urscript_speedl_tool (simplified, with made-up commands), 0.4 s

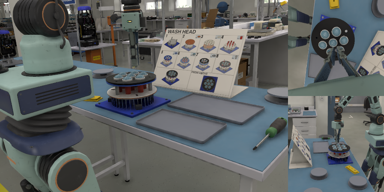R -45 194 1090, 0 100 -1, 19 0 98, 9. Base. Camera 371, -2 30 95, 100 6 0

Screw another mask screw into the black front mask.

speedl(in_tool([-0.113, -0.028, 0.022, -0.01, 0.00, -1.26]), a=5)
rq_move(255)
set_base([0.000, 0.000, 0.000])
